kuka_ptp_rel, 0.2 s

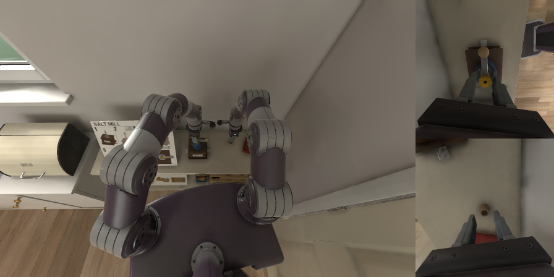R joints 10 54 36 64 0 25 91, 491 -268 866, 1 0 -100, 98 -19 1, 40. L joints -30 48 26 70 0 37 95, 469 -43 960, -1 0 -100, -91 41 1, 36. Torso joints 841. Camera 11 -15 1701, 51 -10 -85, -20 -98 0

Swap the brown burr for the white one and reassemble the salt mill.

L: PTP_REL {A1 0.09, A2 0.36, A3 -0.27, A4 -0.40, A5 0.10, A6 0.58, A7 0.32}
